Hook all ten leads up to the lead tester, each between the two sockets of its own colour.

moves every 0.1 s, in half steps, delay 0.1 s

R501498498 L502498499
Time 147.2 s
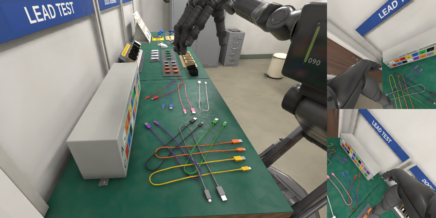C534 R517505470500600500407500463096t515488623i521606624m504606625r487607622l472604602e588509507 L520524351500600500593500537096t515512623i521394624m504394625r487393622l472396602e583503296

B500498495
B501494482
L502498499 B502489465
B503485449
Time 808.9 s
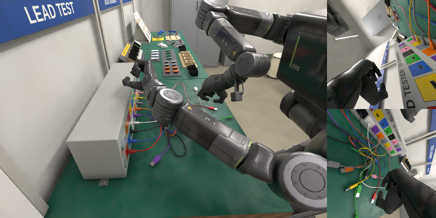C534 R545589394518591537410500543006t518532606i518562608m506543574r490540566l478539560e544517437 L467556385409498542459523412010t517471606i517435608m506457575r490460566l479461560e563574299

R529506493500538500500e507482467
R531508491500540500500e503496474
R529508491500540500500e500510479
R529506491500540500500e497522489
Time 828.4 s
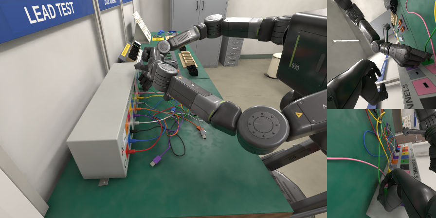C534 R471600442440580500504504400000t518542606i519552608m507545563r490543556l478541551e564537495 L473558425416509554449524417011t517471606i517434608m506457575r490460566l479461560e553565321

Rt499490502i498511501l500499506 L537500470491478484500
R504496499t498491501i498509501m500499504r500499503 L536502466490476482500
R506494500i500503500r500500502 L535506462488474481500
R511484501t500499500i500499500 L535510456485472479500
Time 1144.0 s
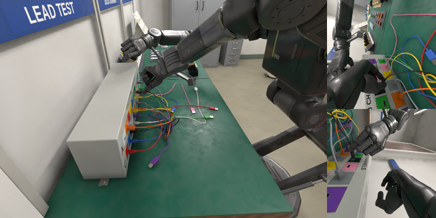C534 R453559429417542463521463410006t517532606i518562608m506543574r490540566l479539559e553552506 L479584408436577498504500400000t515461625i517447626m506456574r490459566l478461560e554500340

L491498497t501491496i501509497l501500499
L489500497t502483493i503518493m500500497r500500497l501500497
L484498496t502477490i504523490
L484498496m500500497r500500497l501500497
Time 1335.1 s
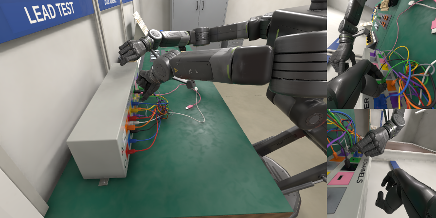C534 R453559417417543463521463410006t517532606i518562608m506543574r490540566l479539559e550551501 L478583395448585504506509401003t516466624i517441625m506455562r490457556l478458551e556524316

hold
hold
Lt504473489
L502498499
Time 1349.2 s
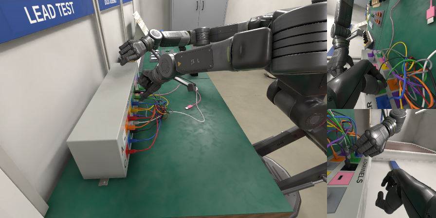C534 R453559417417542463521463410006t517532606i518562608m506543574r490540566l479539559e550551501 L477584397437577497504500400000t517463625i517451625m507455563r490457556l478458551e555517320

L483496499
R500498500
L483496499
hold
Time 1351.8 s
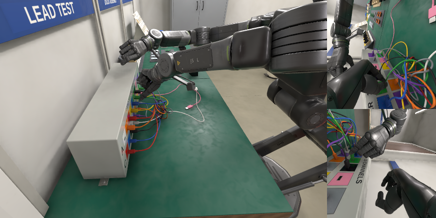C534 R454559417417542463521463410006t517532606i518562608m506543574r490540566l479539559e550551500 L476583397437577497504500400000t518463625i517451625m507455563r490457556l478458551e555517321

L489496493
hold
L488494495
L489494497
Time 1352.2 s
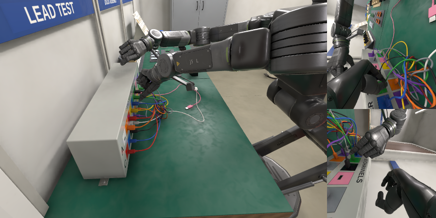C534 R454559418417542463521463410006t517532606i518562608m506543574r490540566l479539559e550551501 L476583397437577498504500400000t518463625i517451625m507455563r490457556l478458551e555518321

L489496497
hold
L489496497
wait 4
L486496496
L486498496
L486498494
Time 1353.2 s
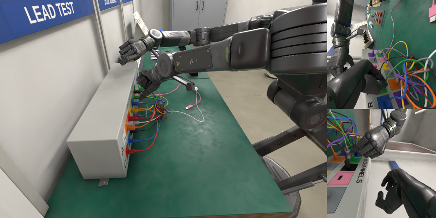C534 R454559417417542463521463410006t517532606i518562608m506543574r490540566l479539559e550551500 L476583397437577497504500400000t518463625i517451625m507455563r490457556l478458551e555518321

hold
L483500493
hold
L484498494
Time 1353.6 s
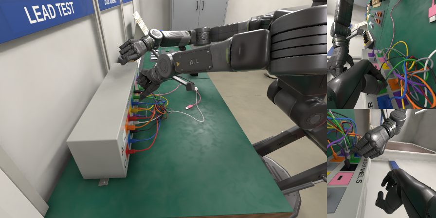C534 R454559418417542463521463410006t517532606i518562608m506543574r490540566l479539559e550551500 L476583397437577498504500400000t518462625i517451625m507455563r490457556l478458551e555518321

L482498497
hold
hold
L484498494
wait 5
L494500494t499481492i503516492m500501501r500500501l500501501
L500500492t497493497i500503498m500501505r501502503l501502502
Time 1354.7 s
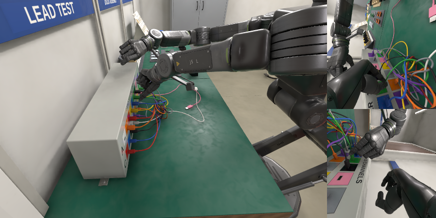C534 R454559418417542463521463410006t517532606i518562608m506543574r490540566l479539559e550551500 L476583397437577497504500400000t518462625i517451625m507455563r490457556l478458551e555518321

L503500491t497507499i499488500m500502508r500502506l501501504
L504500493t497512500i498484500m500500506r500502508l501502505
L507498496t497514500i498483500m500500503
L513494500i498485500m500500502r500500504l500500502
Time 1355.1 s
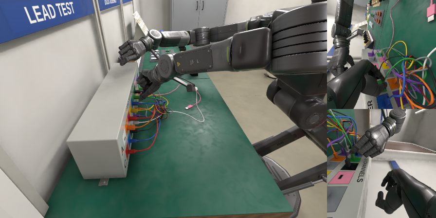C534 R453559418417543463521463410006t517532606i518562608m506543574r490540566l479539559e550551501 L476583396436577497504500400002t516467624i516443624m507456570r490460562l479460555e556517320

L528486502t500502500i500495500m500500502l500500502
L540476502500498500500i500501501m500500502e513474488
L547474504500490500500m500500502r500500501l500500502e514474490
L544478506500484500500i500503500e512494486
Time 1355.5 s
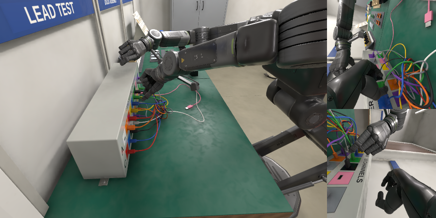C534 R453559417417542463521463410006t517532606i518562608m506543574r490540566l479539559e550551501 L481581396436577497504500400016t515474624i515430625m507456572r490460566l478461558e558513318

L542476508499476502500m500500502
L543476510499470502500l501501501
L543474510499468502500
L543472512501468504500
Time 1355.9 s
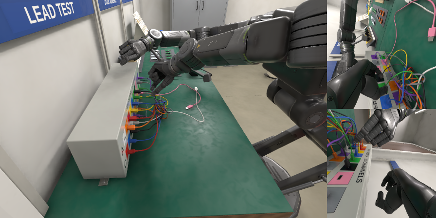C534 R453559417417542463521463410006t517532606i518562608m506543574r490540566l479539559e550551501 L489577397436576487519499402014t515474624i515433625m507456574r490460566l478461559e559513315

L539474511501470504500
L534480509499476502500
L522486504499484502500
hold
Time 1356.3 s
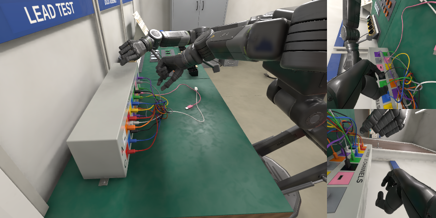C534 R453559417417542463521463410006t517532606i518562608m506543574r490540566l479539559e550551501 L496572399438575475538500408014t515474624i515433625m507456574r490460566l479461560e558514316

L504498499500498500500
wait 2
Li500499500
Lt499506502i499492502
Lt499518502i499479502
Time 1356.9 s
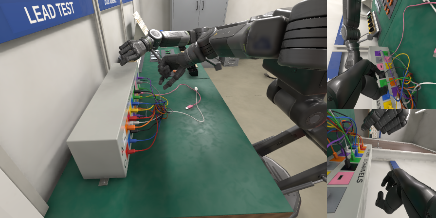C534 R453559417417542463521463410006t517532606i518562608m506543574r490540566l479539559e550551501 L498572399439574472541500409015t515474624i515433625m507456574r490460566l479461560e558514317

Lt500530500i500469499
Lt501531497i501472496
hold
hold
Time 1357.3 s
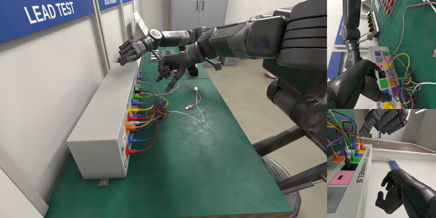C534 R453559417417542463521463410006t517532606i518562608m506543574r490540566l479539559e550551501 L498572399439574472541500409058t515502625i515402625m507456574r490460566l479461560e558514317

hold
Li500499500
hold
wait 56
R500500521 L519512509501494498500t500494502i500506502
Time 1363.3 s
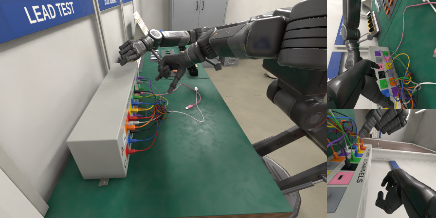C534 R453559417417542463521463410006t517532606i518562608m506543574r490540566l479539559e550551501 L498572399439574473541500409072t515512623i515394623m507456574r490460566l479461560e558514317

R498502542499500498500 L539526518503488495500t500488501i500513502
R497504568501502496500 L560542526502482493500t500485500i500517497e478520532
R498504576501502496500 L569548529504478493500t500489498i500512495e475524541
R497506578503502495500 L574558532504478493500t500492494i500510488e471532550
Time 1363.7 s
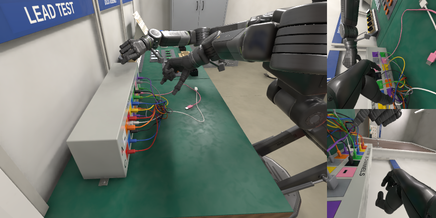C534 R453560425418544464520462410006t517532606i518562608m506543574r490540566l479539559e552552504 L504576401443576469548500412053t515500625i515408625m507456574r490460566l479461560e556516320

R496504570501502496500 L574558530505478494500t500490487i501511486
R497502553501502496500 L570562525504480493500t500490485i501511489
R498502536 L563560523505484494500t501490488i501510494
R501500516 L546556515505490494500t501489494i501509498
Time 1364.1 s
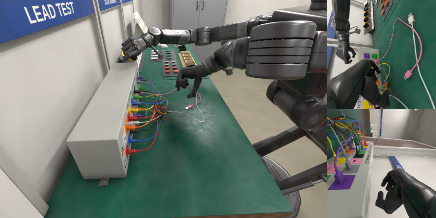C534 R452561439419546465517462409006t517532606i518562608m506543574r490540566l479539559e555552509 L519589407452580464560500420032t516487612i516424609m507456574r490460566l479461560e550524330

L530550508503494497500t501490498i501505500e491536526
L515544502t500497499i500502499m500500499r500500499l500500499
R501496498 L506534500500498500500t501489496i502511495m500500497r500500498l500499498
Re498490499 L502520499t500501500i500501500m499500500r500499500l500499500
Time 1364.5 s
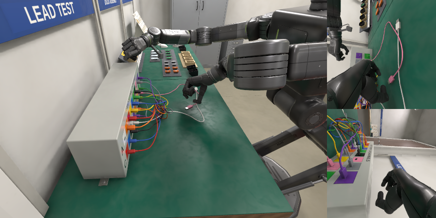C534 R452562441419547465517462409006t517532606i518562608m506543574r490540566l479539559e555553510 L526599410456582463564500423017t517476606i517432608m507456574r490460566l479461560e548532335

Lt500500501i500500501r500500501l500500501
Li499495503m500500502r500500501
hold
hold
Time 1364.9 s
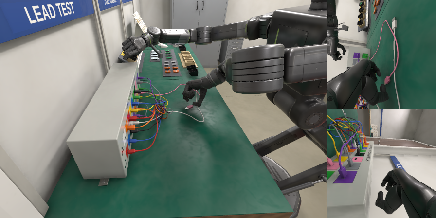C534 R451561442419547465517462409006t517532606i518562608m506543574r490540566l479539559e555551510 L526602410456582463565500424014t517474606i517433608m506456574r490460566l479461560e548534336

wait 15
L501498498
hold
L501498496
hold
hold
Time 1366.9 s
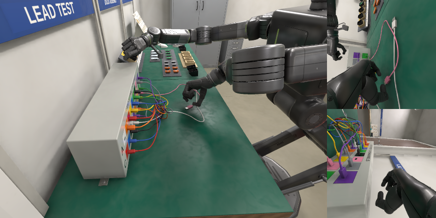C534 R451562441419547465517462409006t517532606i518562608m506543574r490540566l479539559e555551510 L525602410456582463565500424015t517474606i517433608m506456574r490460566l479461560e548534336

hold
L501506498500506500500
L501514496500510500500
L500518494
L501518496
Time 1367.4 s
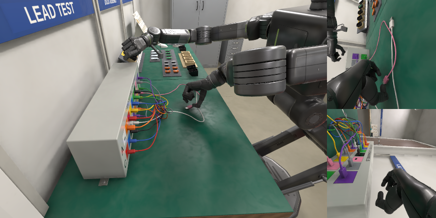C534 R451562442419547465517462409006t517532606i518562608m506543574r490540566l479539559e555551510 L525604409455582465561500421015t517474606i517433608m506456574r490460566l479461560e548534334

L501516498
L502512499
L502508499
L502506499
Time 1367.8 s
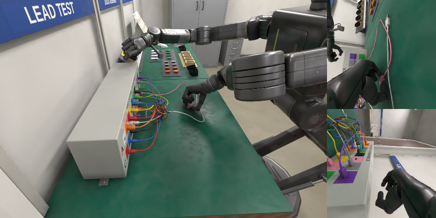C534 R451562442419547465517462409006t517532606i518562608m506543574r490540566l479539559e555551510 L525607409455582465561500421015t517474606i517433608m506456574r490460566l479461560e549537334

hold
hold
Lt501497500i500502500
Lt501495500i501504500
hold
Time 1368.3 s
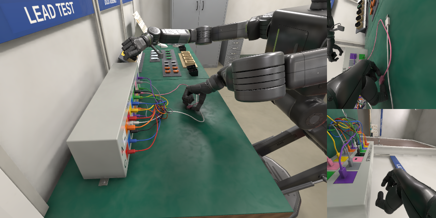C534 R451562441419547465517462409006t517532606i518562608m506543574r490540566l479539559e555551510 L525608409455582465561500421013t517473606i517433607m506456574r490460566l479461560e549537334

Li501504500
L503504497t500498500i500504501
Li500504501
Lt500498500i500504501
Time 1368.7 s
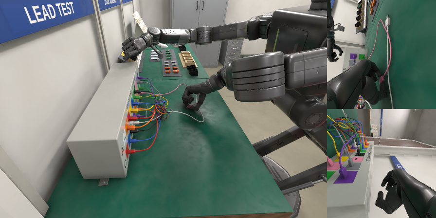C534 R452562442419547465517462409006t517532606i518562608m506543574r490540566l479539559e555551510 L525608410455582465561501421007t517469606i518437607m506456574r490460566l479461560e549537334

Lt501497500i501505500
hold
Lt500501500i500501500
Lt501498499i501503499m500500499r500500499l500500499
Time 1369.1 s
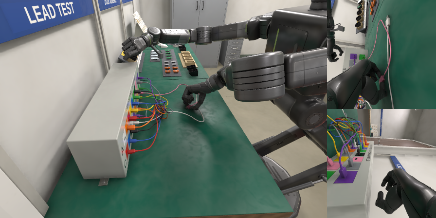C534 R451562442419547465517462409006t517532606i518562608m506543574r490540566l479539559e555551510 L525607410454582465561501421005t517467606i518439608m506456574r490460566l479461560e549537334

Lt501494497i501506497m500500497r500500497l501500497
Lt501492496i501508496
Li501508497m500500497r500500497l501499497
Lt501492497m500500497r500500497l501500497
Lm500500497r500500497l500500498
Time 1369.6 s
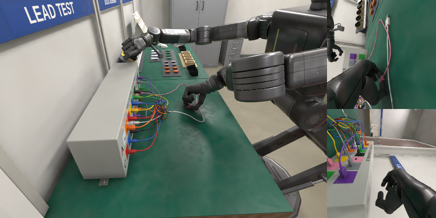C534 R451562441419547465517462409006t517532606i518562608m506543574r490540566l479539559e555551510 L525608409455582465561500421004t517467605i518439607m507456571r490460563l479461557e549537334

Lm500500497r500500497l500500498
Li501509497m500500497r500500497l500500498
hold
Lm500500497r500499498l500499498
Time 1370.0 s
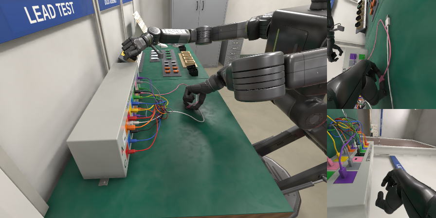C534 R451562442419547465517462409006t517532606i518562608m506543574r490540566l479539559e555551510 L525608409455582465561500421004t517466606i518439607m507456567r490460559l479461553e549537334

hold
L503500497
L503494497i502509496m500499498r499499499l500499499
L503490497
L503484497t501493497i501507497r500499499l500499499
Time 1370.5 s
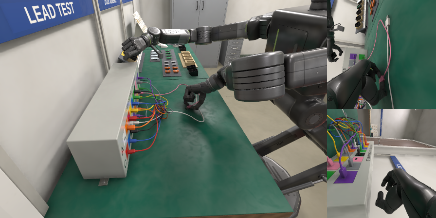C534 R451562441419547465517462409006t517532606i518562608m506543574r490540566l479539559e555551510 L525607409455582465561500421004t517467606i518440608m507455564r490459557l478459551e549537334

L501480498t501496498i501504498r500499499
L501480498t500497498i500504498r500498499
L501482498e500482500
L502484499l500500501
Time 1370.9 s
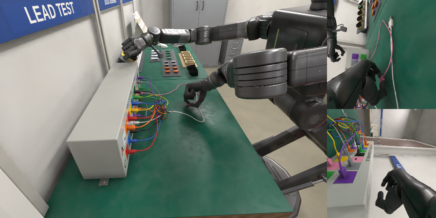C534 R451561441419547465517462409006t517532606i518562608m506543574r490540566l479539559e555551510 L525604409455582465561500421004t517467606i518440608m507455563r490457556l478458551e549535333

L502488499
hold
hold
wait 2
L501498489500492500500
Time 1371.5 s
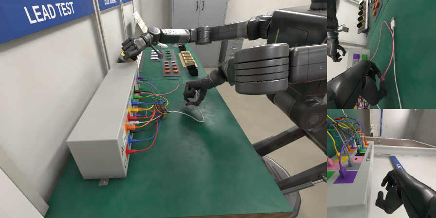C534 R451562442419547465517462409006t517532606i518562608m506543574r490540566l479539559e555551510 L525602409455582465561500421004t517467606i518440608m507455563r490457556l478458551e549533334

L500498479500484500500
L499498469500476500500
L499498461500472500500
L499500448500470500500
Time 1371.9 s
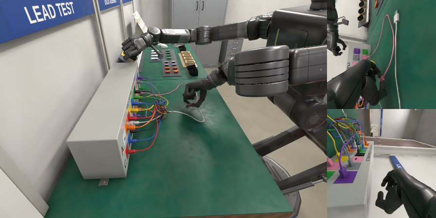C534 R451562442419547465517462409006t517532606i518562608m506543574r490540566l479539559e555551510 L525602405459582460570500429004t517467606i518440608m507455563r490457556l478458551e549534333

L500500439500470500500e507502475
L501500429500474500500e512496465
L501500427501478502500
L500498437500486500500
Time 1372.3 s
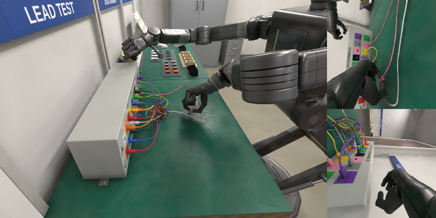C534 R451562441419547465517462409006t517532606i518562608m506543574r490540566l479539559e555552510 L525603392468582453582500443004t517467606i518440608m507455563r490457556l478458552e550535328

L499500454
L497498476498498501500
hold
hold
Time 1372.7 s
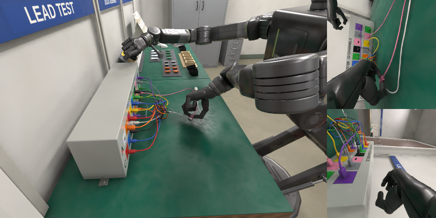C534 R451561441419547465517463409006t517532606i518562608m506543574r490540566l479539559e555551510 L524603384470582452585500447004t517467606i518440608m507455563r490457556l478458552e554534321

hold
hold
L505496496500492500500
L506496494500484500500
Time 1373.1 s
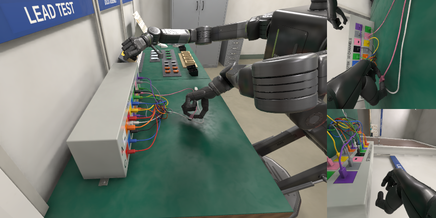C534 R451562441419547465517462409006t517532606i518562608m506543574r490540566l479539559e555551510 L524603384470582451585500448004t517467606i518440608m507455563r490457556l478458552e553534321

L508496491500476500500
L508496491500472500500
L507494489500470500500
L509494489500470500500e492506521
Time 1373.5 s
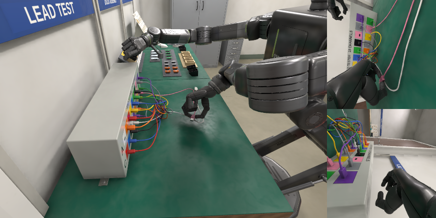C534 R451562441419547465517462409006t517532606i518562608m506543574r490540566l479539559e555551510 L526602383479582447593500463004t517467606i518440608m507455563r490457556l478458552e552536324

L507494489500472500500
L508494491500474500500
L506496492500478500500e494500516
L506496494498484501500e494492514
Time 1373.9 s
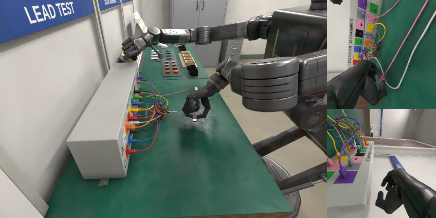C534 R451562441419547465517462409006t517532606i518562608m506543574r490540566l479539559e555551510 L527601381490582444598500481004t517467606i518440608m507455563r490457556l478458552e551538327

Le497492509
hold
hold
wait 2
L505502494498498501500e497494505
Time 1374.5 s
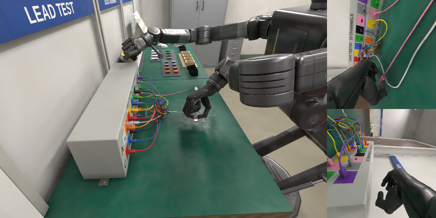C534 R451562441419547465517462409006t517532606i518562608m506543574r490540566l479539559e555551510 L528601380492582443599500486004t517467606i518440608m507455563r490457556l478458552e550537329

L507504489494496502500e495490510
L511506488492496502500e494488514
L511506488492496502500e495488518
L511508488492496500500e494486516
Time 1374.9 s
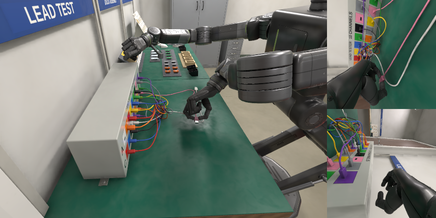C534 R451562441419547465517462409006t517532606i518562608m506543574r490540566l479539559e555552510 L529602379493580441599500488004t517467606i518440608m507455563r490457556l478458552e549535331

L511506488492498500500e496488516
L508504491e498494509
hold
L501500498500498500500
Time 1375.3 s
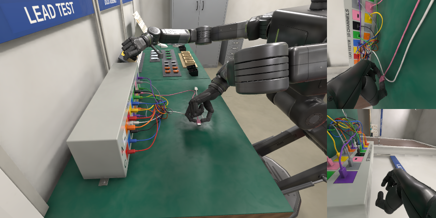C534 R451561442419547465517462409006t517532606i518562608m506543574r490540566l479539559e555551510 L531604377493577436599500489004t517467606i518440608m507455563r490457556l478458552e549533334

hold
L502498499
hold
hold
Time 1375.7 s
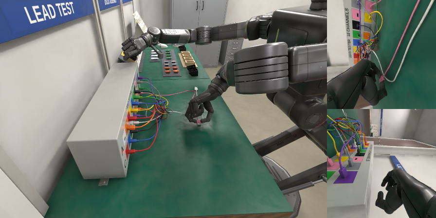C534 R451562441419547465517462409006t517532606i518562608m506543574r490540566l479539559e555551510 L531604377494577436600500490004t517467606i518440608m507455563r490457556l478458552e549533334

hold
L499498498506500500500
L498498499515498500500
L496498499518494499500
L498498499520494498500
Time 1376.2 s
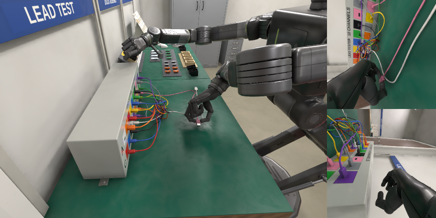C534 R451562442419547465517462409006t517532606i518562608m506543574r490540566l479539559e555551510 L530604377495580441600500491004t517467606i518440608m507455563r490457556l478458552e549533332

L498500499518496499500
L498500499516496499500
L498504499
L500508500506498500500
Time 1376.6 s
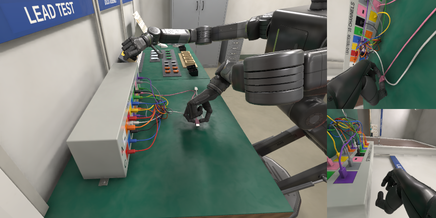C534 R451562441419547465517462409006t517532606i518562608m506543574r490540566l479539559e555551510 L529605377497587450600500495004t517467606i518440608m507455563r490457556l478458552e551534326

L502510499
L502510499
L501506498
hold
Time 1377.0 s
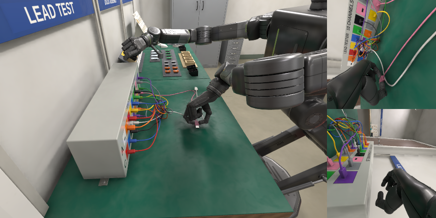C534 R451562441419547465517462409006t517532606i518562608m506543574r490540566l479539559e555551510 L529607378498588452600500495004t517467606i518440608m507455563r490457556l478458552e552535325

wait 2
Lt500498499i500502499
Lt499500500i500501500
Lt500501500i500499500
Lt500502500i500498500
